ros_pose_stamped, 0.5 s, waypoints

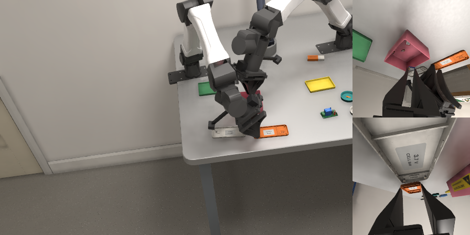R 445 -146 815, 9 67 -74, -99 13 -1, 46. L 325 -129 876, 20 -40 -89, 91 41 2, 14. Camera 1382 -360 1798, -74 -2 -68, 11 98 -15
right_pose: {position: {x: 0.4448, y: -0.1460, z: 0.8153}, orientation: {x: -0.617, y: 0.698, z: 0.237, w: 0.276}}
right_gripper: {position: 0.0462}
left_pose: {position: {x: 0.3255, y: -0.1294, z: 0.8765}, orientation: {x: 0.531, y: 0.815, z: -0.117, w: 0.200}}
left_gripper: {position: 0.0142}

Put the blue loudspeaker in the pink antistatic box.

right_pose: {position: {x: 0.4448, y: -0.1460, z: 0.8153}, orientation: {x: -0.617, y: 0.698, z: 0.236, w: 0.275}}
right_gripper: {position: 0.0439}
left_pose: {position: {x: 0.3198, y: -0.1250, z: 0.8468}, orientation: {x: 0.534, y: 0.816, z: -0.116, w: 0.188}}
left_gripper: {position: 0.0130}
